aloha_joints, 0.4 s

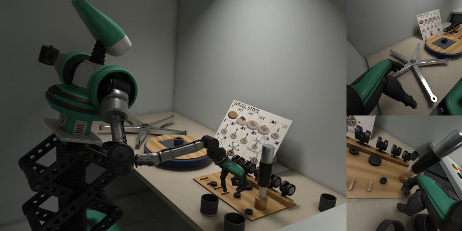R joints -11 43 36 107 40 -65 16, 428 -565 87, 1 -1 -100, 88 -47 1, 37, tips 15 21 124, 23 73 125, 6 73 125, -10 40 66, -22 39 59. L joints 79 110 -79 88 147 -68 -45, 371 524 229, -15 -46 -88, -96 29 0, 96, tips 15 12 123, 21 -106 124, 4 -106 125, -12 -107 122, -28 -104 102. Torso joints 142. Base. Camera -479 -1505 761, 52 80 -29, 84 -53 5
[1.374, 1.929, -1.382, 1.532, 2.565, -1.194, -0.791, 1.00, 0.015, 0.012, 0.123, 0.021, -0.106, 0.124, 0.004, -0.106, 0.125, -0.012, -0.107, 0.122, -0.028, -0.104, 0.102, -0.195, 0.747, 0.637, 1.866, 0.694, -1.137, 0.288, 0.38, 0.015, 0.021, 0.124, 0.023, 0.073, 0.125, 0.006, 0.073, 0.125, -0.010, 0.040, 0.066, -0.022, 0.039, 0.059, 0.142, 0.000, 0.000, 0.000]

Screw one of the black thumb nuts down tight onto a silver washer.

[1.374, 1.929, -1.382, 1.531, 2.565, -1.194, -0.791, 1.00, 0.015, 0.012, 0.123, 0.021, -0.106, 0.124, 0.004, -0.106, 0.125, -0.012, -0.107, 0.122, -0.028, -0.104, 0.102, -0.052, 0.837, 0.540, 1.521, 0.781, -0.982, 0.163, 0.38, 0.015, 0.020, 0.124, 0.023, 0.073, 0.125, 0.006, 0.073, 0.125, -0.010, 0.040, 0.066, -0.021, 0.039, 0.059, 0.142, 0.000, 0.000, 0.000]
